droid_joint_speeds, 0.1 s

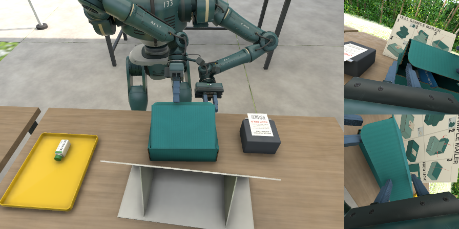R joints 122 -9 -118 107 73 -74 38, 439 60 181, 70 -10 -71, 70 -11 70, 52. L joints 36 61 -86 133 -45 -72 105, 436 196 114, 99 -7 -12, -6 -99 8, 24. Torso joints 354. Base. Camera 1037 6 731, -69 4 -72, 9 100 -3

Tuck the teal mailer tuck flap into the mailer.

[0.00, 0.01, 0.00, 0.00, 0.00, 0.01, 0.00, 0.52, 0.12, 0.18, 0.33, 0.19, 0.76, -0.12, 0.14, 1.00, 0.000, 0.000, 0.000, 0.00]
